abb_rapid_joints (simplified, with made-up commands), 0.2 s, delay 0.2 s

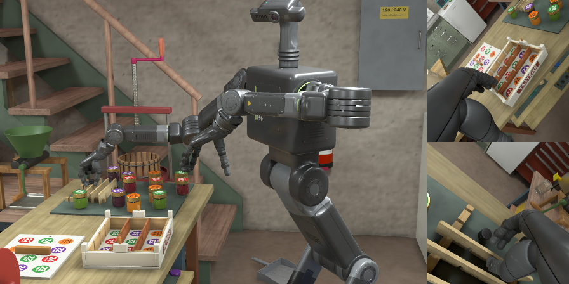R joints 23 47 0 61 33 -56 16, 488 -634 60, 0 0 -100, 83 -56 0, 19, tips 15 30 124, 23 64 125, 6 64 126, -10 40 66, -21 39 60. L joints 109 65 -104 133 89 -51 15, 347 147 292, 0 0 -100, -57 82 0, 96, tips 15 12 123, 21 -106 124, 4 -106 125, -13 -107 122, -28 -104 102. Torso joints 375. Base. Camera 1011 1564 740, -42 -88 -23, -90 44 -2
T_ROB_R: MoveAbsJ [23.1,47.4,0.1,60.8,33.0,-56.4,15.9], v10, fine, tool0;
T_ROB_R: g_MoveTo 18.8;
T_ROB_R: Set_thumb [15.2,29.9,124.3];
T_ROB_R: Set_index [23.5,63.8,125.4];
T_ROB_R: Set_middle [6.3,63.5,125.7];
T_ROB_R: Set_ring [-9.7,40.1,65.9];
T_ROB_R: Set_little [-21.4,38.8,59.8];
T_ROB_L: MoveAbsJ [109.0,64.9,-104.4,132.7,88.8,-50.6,14.7], v10, fine, tool0;
T_ROB_L: g_MoveTo 96.0;
T_ROB_L: Set_thumb [15.0,12.0,123.1];
T_ROB_L: Set_index [21.1,-105.7,124.2];
T_ROB_L: Set_middle [4.0,-106.2,125.3];
T_ROB_L: Set_ring [-12.6,-106.9,121.5];
T_ROB_L: Set_little [-28.2,-104.4,102.2];
Set_torso [374.9];
Set_base [0.0,0.0,0.0];

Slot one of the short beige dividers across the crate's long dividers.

T_ROB_R: MoveAbsJ [23.3,46.4,-0.3,58.4,32.6,-54.1,15.3], v50, fine, tool0;
T_ROB_R: g_MoveTo 19.4;
T_ROB_R: Set_thumb [15.2,29.5,124.3];
T_ROB_R: Set_index [23.5,63.7,125.5];
T_ROB_R: Set_middle [6.3,63.6,125.8];
T_ROB_R: Set_ring [-9.8,40.1,65.7];
T_ROB_R: Set_little [-21.1,38.8,59.9];
